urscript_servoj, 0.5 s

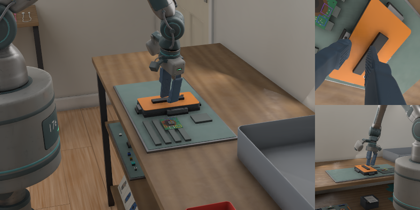R joints -23 46 108 24 31 -33, 483 250 69, -12 18 -98, -56 80 21, 31. Torso joints 232. Base. Camera 574 -1356 706, -7 92 -39, 100 6 -4
servoj([-0.4042, 0.8031, 1.8803, 0.4226, 0.5340, -0.5767])
rq_move(168)
set_torso([0.232])
set_base([0.000, 0.000, 0.0000])

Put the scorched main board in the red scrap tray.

servoj([-0.3539, 0.7651, 1.9544, 0.1186, 0.5002, -1.0303])
set_base([0.000, 0.000, 0.0002])
